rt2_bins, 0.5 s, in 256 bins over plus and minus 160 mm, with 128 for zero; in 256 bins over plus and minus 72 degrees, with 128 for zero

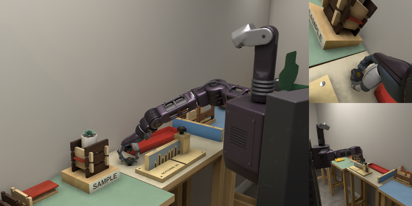R 537 176 25, 0 1 -100, 70 71 0, 40, tips 12 13 104, 20 66 105, 5 66 105, -8 35 54, -18 33 49. Base. Camera -636 802 641, 81 -51 -28, -53 -85 1

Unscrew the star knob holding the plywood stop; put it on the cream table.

0 125 109 156 128 128 120 110 128 126 128 128 130 128 128 130 128 128 127 130 128 128 128 128 128 128
